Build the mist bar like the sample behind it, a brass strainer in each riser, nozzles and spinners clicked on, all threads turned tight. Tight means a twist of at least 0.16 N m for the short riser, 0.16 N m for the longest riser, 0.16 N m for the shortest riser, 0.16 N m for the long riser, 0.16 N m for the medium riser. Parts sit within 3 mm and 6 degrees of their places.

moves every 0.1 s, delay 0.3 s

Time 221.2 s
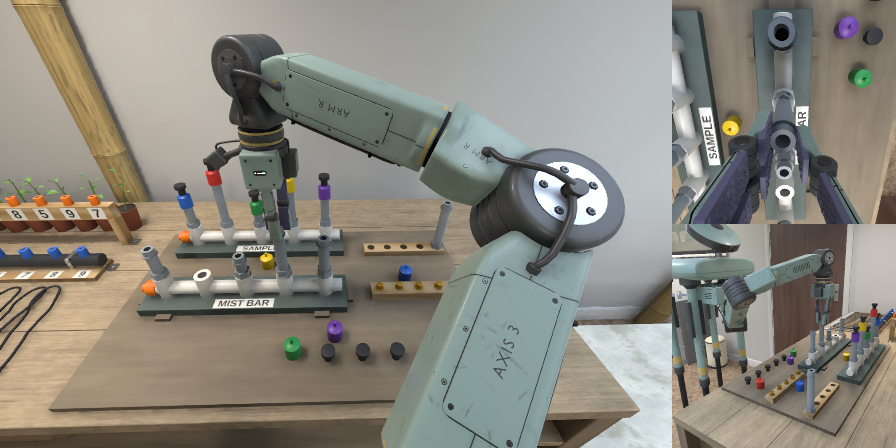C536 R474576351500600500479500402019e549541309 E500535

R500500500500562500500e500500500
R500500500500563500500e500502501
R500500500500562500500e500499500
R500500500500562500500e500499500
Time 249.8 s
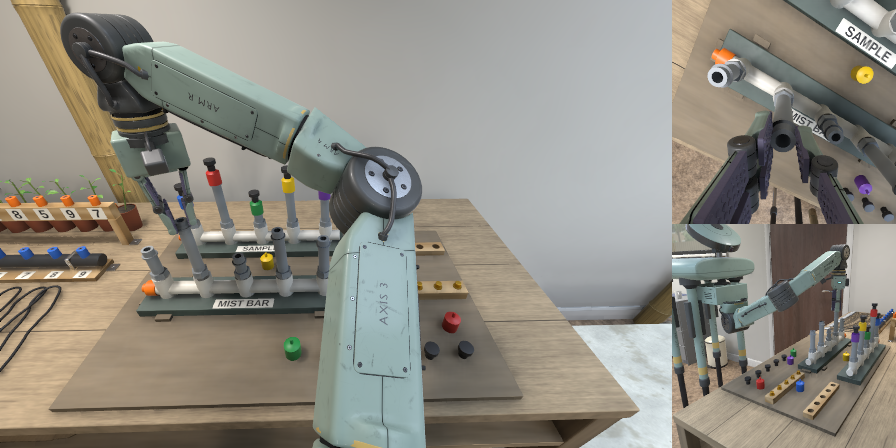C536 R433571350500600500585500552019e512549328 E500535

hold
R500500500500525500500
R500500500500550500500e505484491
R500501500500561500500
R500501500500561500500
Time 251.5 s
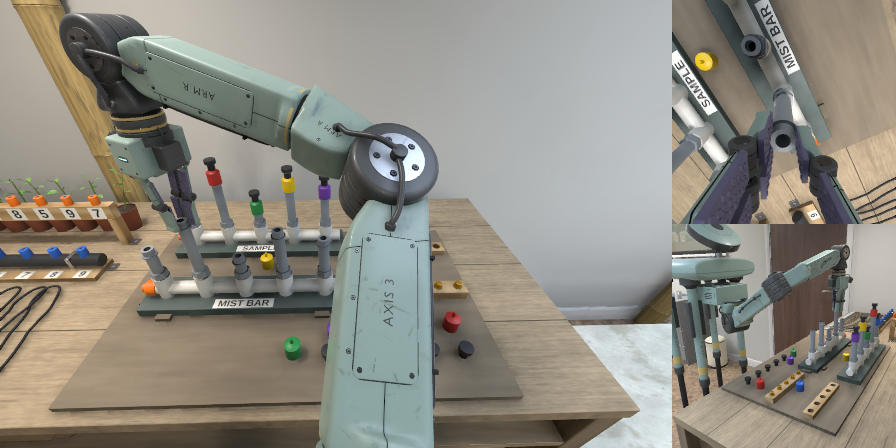C536 R432571350500600500448500415019e514540324 E500535

R500501500500561500500e500500500
R500501500500562500500e499501501
R500501500500564500500e500501500
R500501500500563500500e500500500
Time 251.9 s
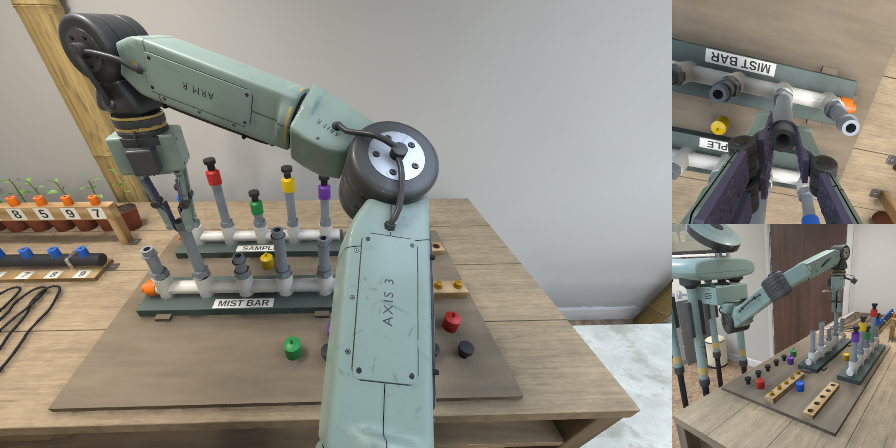C536 R432571350500600500401500486019e514540323 E500535

R500501500500561500500e500501501
R500500500500558500510e501500500
R500500500500538500500
hold
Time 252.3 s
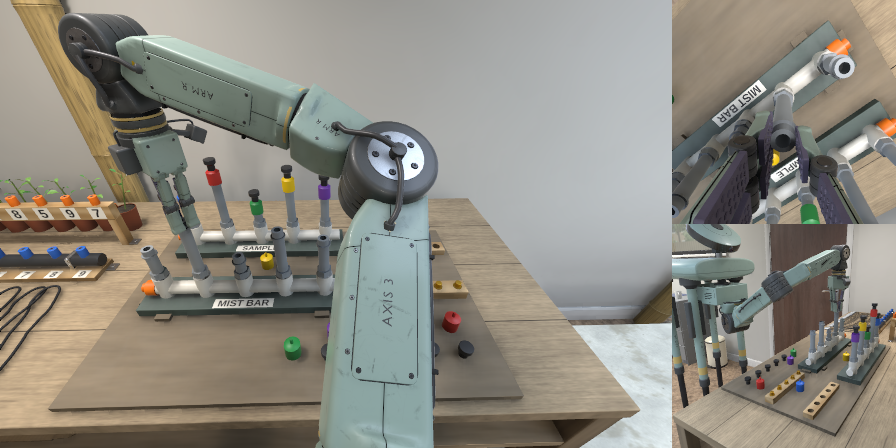C536 R432571350500600500428500569019e513540323 E500535

R500500500
R500500500500496500500
R500500500500475500500
R500500500500453500500
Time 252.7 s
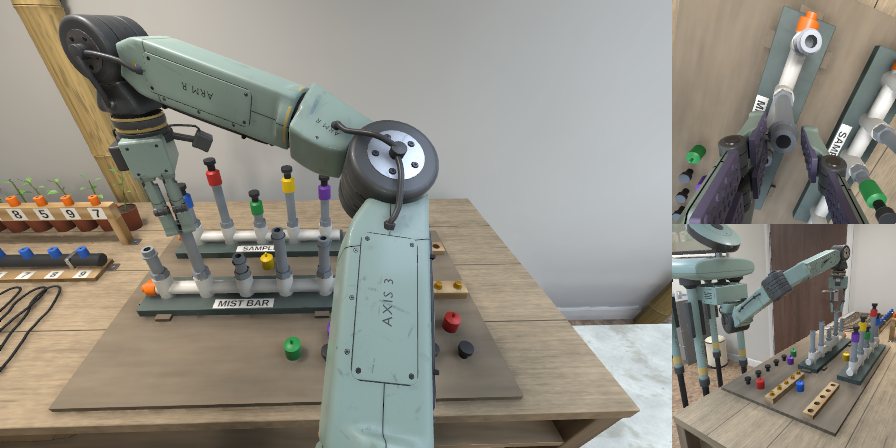C536 R432572350500600500465500594029e514539323 E500535

R499501500500441500500
R500500500500439500500
R500500499500437500500e494520511
R500500499500437500500e496511506
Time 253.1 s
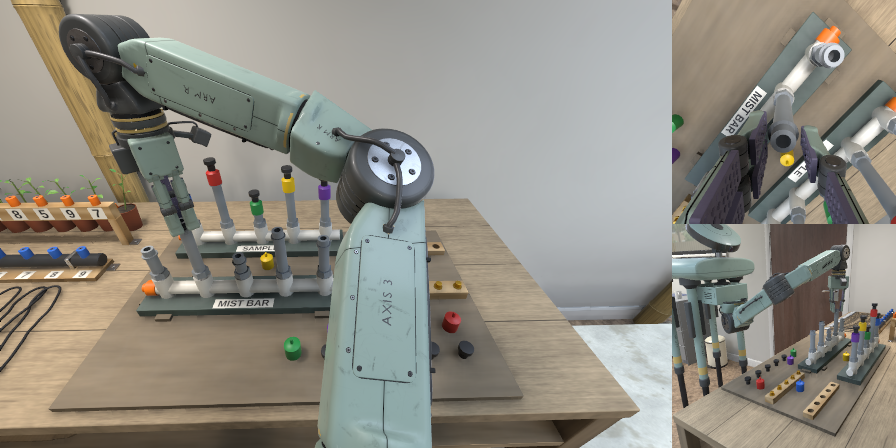C536 R432572350500600500428500569029e513542325 E500535

R500501500500439500500e498504502
R500500500500438499500e500498499
R500500500500438500500e498500501
R500500500500438500500e500502501
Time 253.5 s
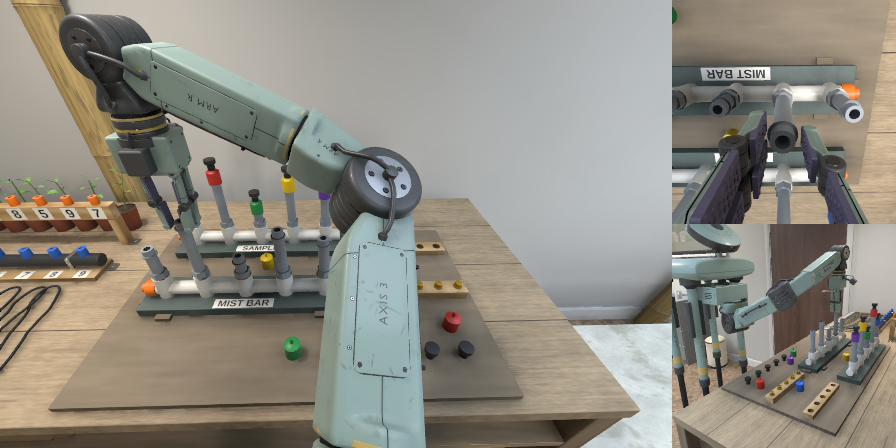C536 R432571350500600500401500487029e512548328 E500535

R501500500500438500500e501501500
R501500500500438500500e500500500
R500500500500437500500e501498499
R500500500500437500500e500500500
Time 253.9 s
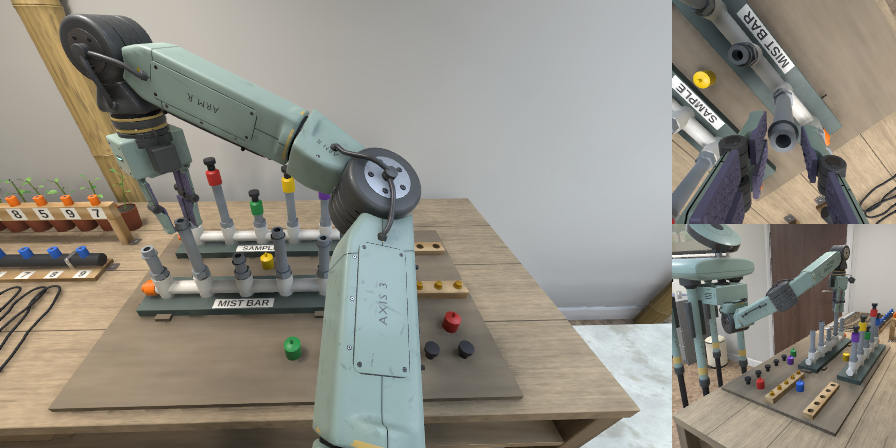C536 R432572350500600500447500415029e511549328 E500535

R501500500500439500500e501498499
R500500500500438500500e500500500
R500500500500439500500e500499500
R500500500500438500500
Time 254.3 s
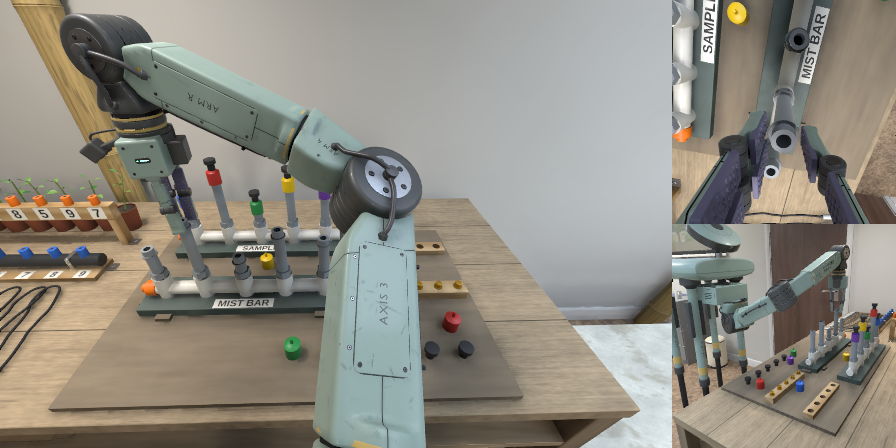C536 R433571350500600500534500406029e512548328 E500535

R501500500500438500500e500499500
R500500500500436500500
R500500500501438500500e501496498
R500501501500441500486
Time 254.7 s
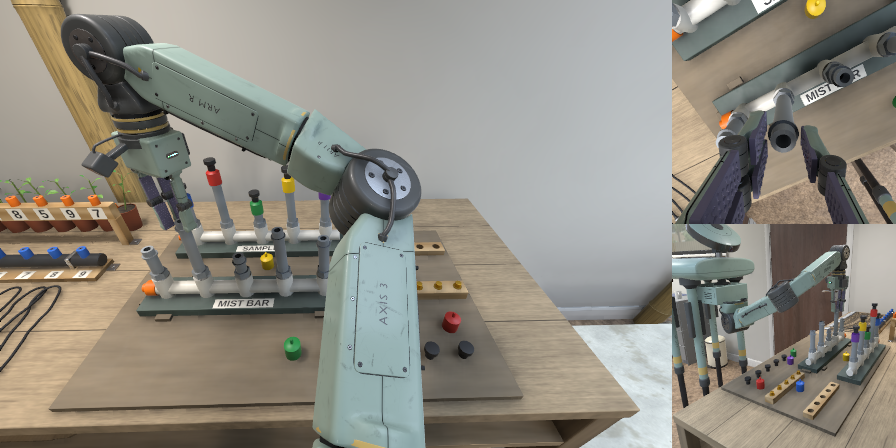C536 R433572350500600500594500466029e512549329 E500535

R500500501500463500500
R500500500500486500500
hold
hold
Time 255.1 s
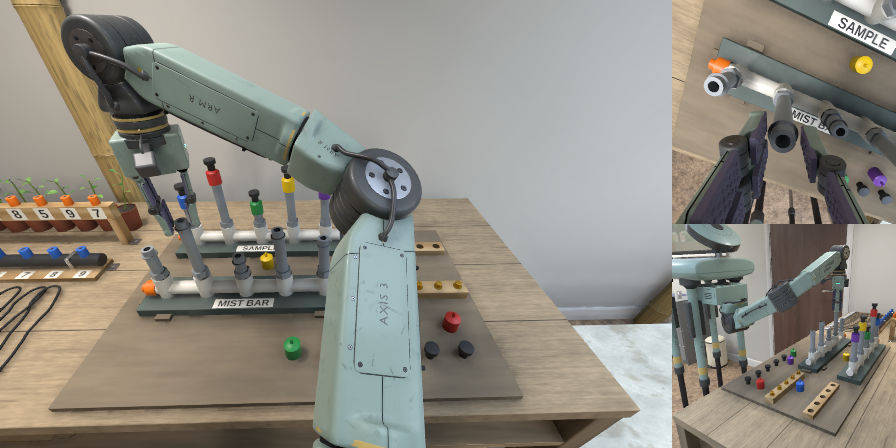C536 R433572350500600500588500548027e512549329 E500535

R500500500500500500500
hold
hold
R500500499500524500500e503490495
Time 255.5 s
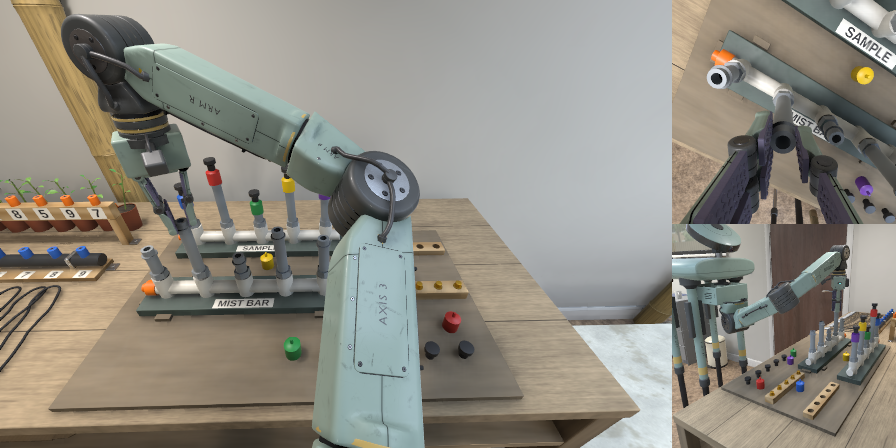C536 R433572350500600500585500552019e511550329 E500535

R500500499500549500500
R500500499500561500500
R500500499500562500500
R500500499500562500500
R500500500500561500500e502488493
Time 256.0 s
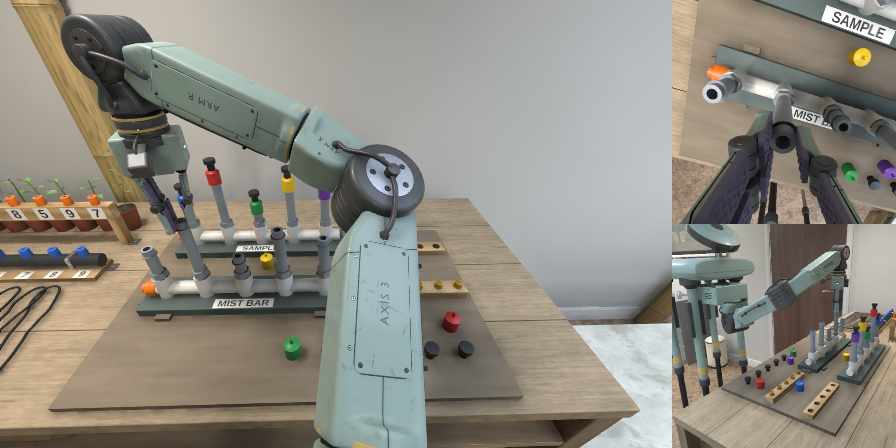C536 R433572350500600500599500511019e513545326 E500535

R499500500500561500500e500493496
R499500500500561500500e499500500
R499500500500561500500e499499500
R499500500500562500500e499501501
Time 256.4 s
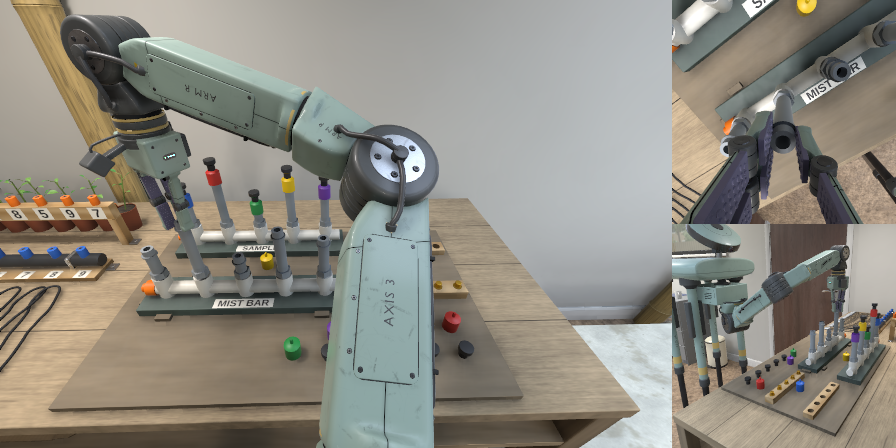C536 R433572350500600500578500437019e514540324 E500535

R499500500500563500500e500501500
R499500500500563500500e500501500
R499500500500562500500e500502501
R499500500500562500500e500498499
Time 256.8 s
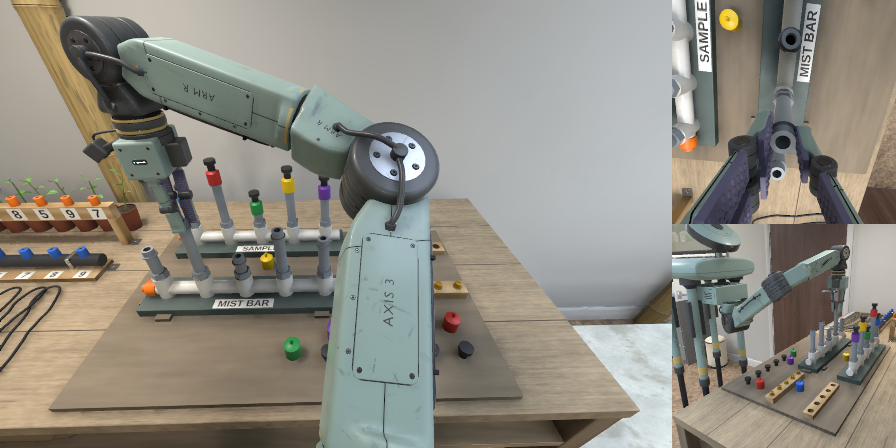C536 R433572350500600500501500400019e514540323 E500535

R500500501500561500500e500499499
R500500501500561500500e501498498
R500500501500563500500e500501501
R500500500501562500500e500500500
